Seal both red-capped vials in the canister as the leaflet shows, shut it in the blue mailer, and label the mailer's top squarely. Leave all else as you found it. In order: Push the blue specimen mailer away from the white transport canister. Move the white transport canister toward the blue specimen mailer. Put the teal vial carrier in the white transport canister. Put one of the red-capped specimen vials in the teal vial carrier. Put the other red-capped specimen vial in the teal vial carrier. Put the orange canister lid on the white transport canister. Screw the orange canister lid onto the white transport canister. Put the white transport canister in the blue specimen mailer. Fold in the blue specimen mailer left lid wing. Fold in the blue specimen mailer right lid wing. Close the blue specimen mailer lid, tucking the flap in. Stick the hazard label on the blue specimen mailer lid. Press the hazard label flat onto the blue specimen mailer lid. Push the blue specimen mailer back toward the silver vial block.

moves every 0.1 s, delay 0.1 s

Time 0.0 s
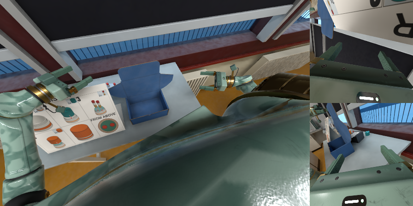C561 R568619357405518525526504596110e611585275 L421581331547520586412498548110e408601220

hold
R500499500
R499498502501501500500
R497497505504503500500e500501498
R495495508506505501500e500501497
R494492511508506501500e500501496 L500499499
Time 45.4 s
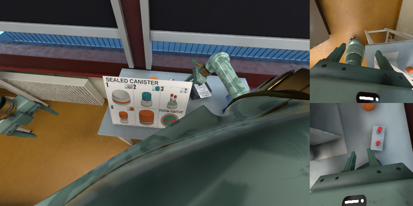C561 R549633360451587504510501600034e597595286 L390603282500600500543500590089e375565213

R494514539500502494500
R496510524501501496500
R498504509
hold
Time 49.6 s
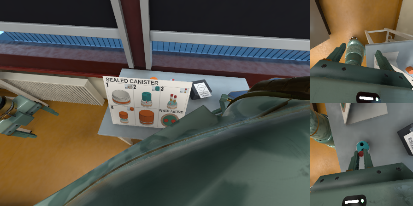C561 R574633302458590503508500600015e600584227 L390603282500600500543500590089e375565213

R480503502
R480505503
R486506502
R493506500
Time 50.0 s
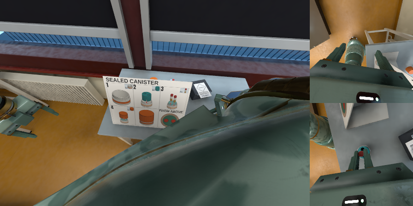C561 R568634303458591503508500600015e598587228 L390603282500600500543500590089e375565213

R498506500e493506499
R500507500e492507499
R500509500
R500512499
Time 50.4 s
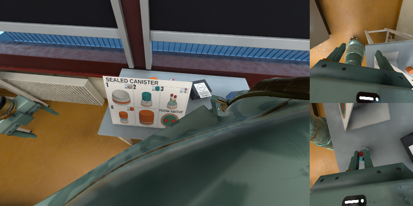C561 R566637303457590504508500600015e595589228 L390603282500600500543500590089e375565213

R500514499
R501515500
R500515500
R500509500
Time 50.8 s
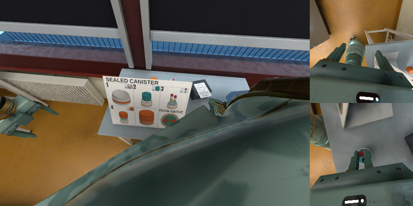C561 R566642303457590503508500600015e592592228 L390603282500600500543500590089e375565213

hold
hold
hold
hold
R500500500500500500510
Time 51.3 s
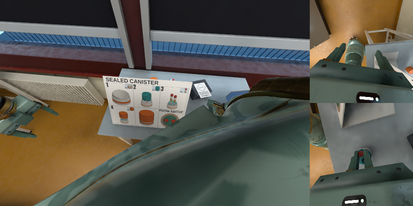C561 R566645303458590504508500600015e591593228 L390603282500600500543500590089e375565213

hold
hold
hold
R501497500
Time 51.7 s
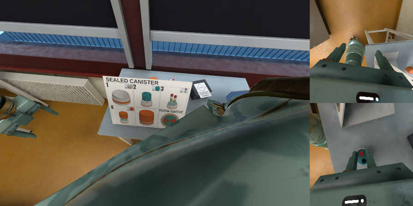C561 R566645303458590504508500600025e591593228 L390603282500600500543500590089e375565213

R503491500e504497500
R505484499e509493500
R506478499e514489500
R505475505500496500504e523488510
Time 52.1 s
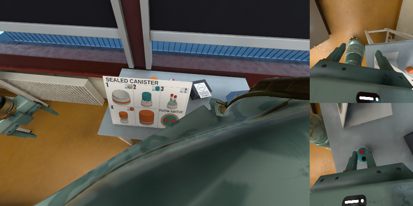C561 R567640303458591504508500600025e593591228 L390603282500600500543500590089e375565213

R500475516500488501500e533489529
R494476528500484501505e538490548
R490478539500484501500e534492562
R486483546500488501500e524496566
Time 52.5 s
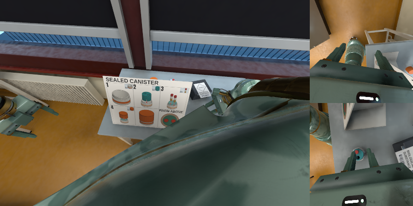C561 R566630311458590496491500600033e605586239 L390603282500600500543500590089e375565213

R484491549e511500564
R482498550500500501500e500504557
R481502551500504501500e492507552
R480505552501506501500e487508548
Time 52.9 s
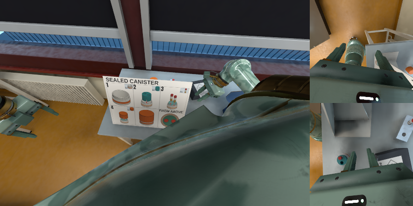C561 R560627332457590492484501599033e612586266 L390603282500600500543500590089e375565213

R479506552501506501500e483508545
R479507550501506501500e479508543
R479509549501507500500e475508539
R478511547501507500500e470509536
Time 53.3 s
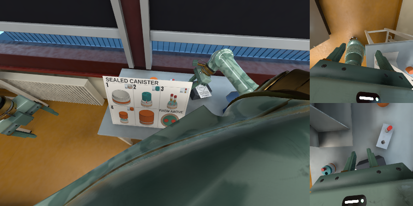C561 R551629353456590496493501600033e605588287 L390603282500600500543500590089e375565213

R477513545501508500500e466510532
R476516542501508500500e464510529
R475518539501508499500e462509527
R480515529501506499500
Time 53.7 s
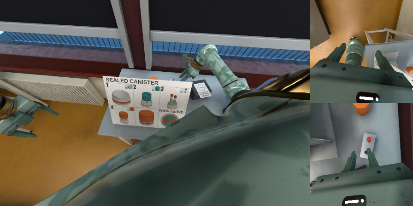C561 R542635373457590501504501600033e592591302 L390603282500600500543500590089e375565213

R488508514
hold
hold
hold
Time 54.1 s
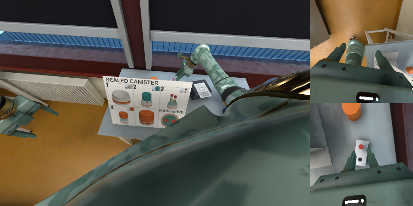C561 R539638378458591503508500600033e584593308 L390603282500600500543500590089e375565213

hold
R493508500
R488515500
R487516500
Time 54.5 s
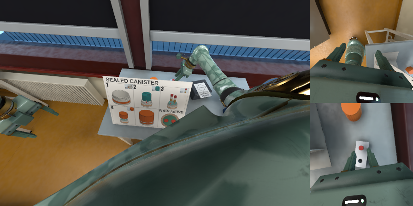C561 R537640378457590503508500600033e583593307 L390603282500600500543500590089e375565213

R490514500
R495509500
hold
hold
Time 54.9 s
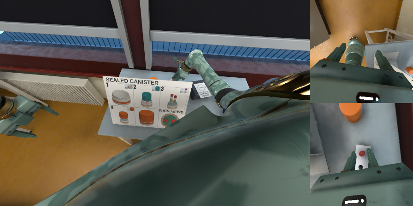C561 R533645379457590503508500600033e579595307 L390603282500600500543500590089e375565213

R500500500500501500468
hold
hold
hold
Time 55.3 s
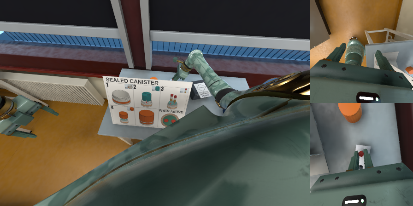C561 R533646379457590503509500600015e579595307 L390603282500600500543500590089e375565213

R501499499
R501494499
R500487500
R500477500
R501470497
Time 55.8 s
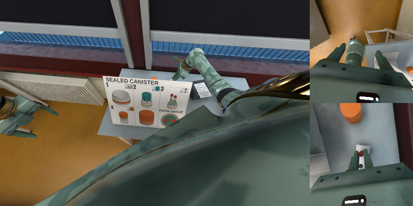C561 R533642379458590504509500600015e580595307 L390603282500600500543500590089e375565213

R510472482500501503500e523498486
R518479465500503505500e534502467
R523483455501504506500e539501456
R522484453500504506500e536499453
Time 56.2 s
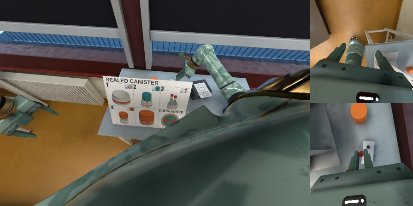C561 R538631369454589506512499599015e589593301 L390603282500600500543500590089e375565213

R521486452500503506500e530498451
R519487452500503505500e524497449
R519488451500503504500e519496448
R518489450499502504500e514495446
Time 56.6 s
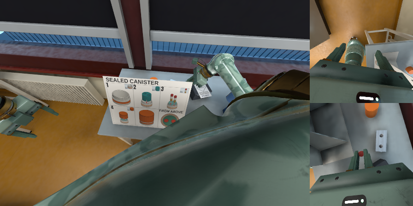C561 R546625349447585510517499599015e602593280 L390603282500600500543500590089e375565213

R518489450499502503500e510494445
R517489450500502502500e505492443
R517491450500502502500e501489441
R519492451e497486441
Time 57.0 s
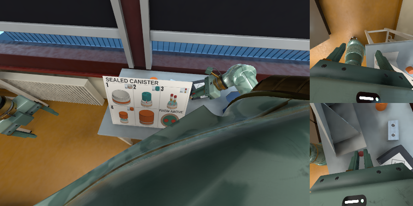C561 R553620328444582512520499598015e606591256 L390603282500600500543500590089e375565213

R524498453499500500500e494484445
R530506457499498497500e492483452
R535515466498496494500e493485465
R538522474498494491500e495489478
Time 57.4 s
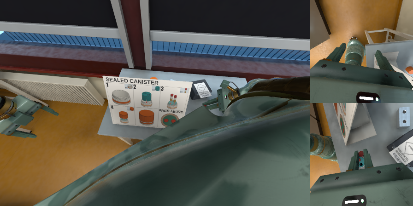C561 R564621309446583511519499598015e604584233 L390603282500600500543500590089e375565213

R539527481498492490500e497495489
R537528486498492489500
R524518492498495492500
hold
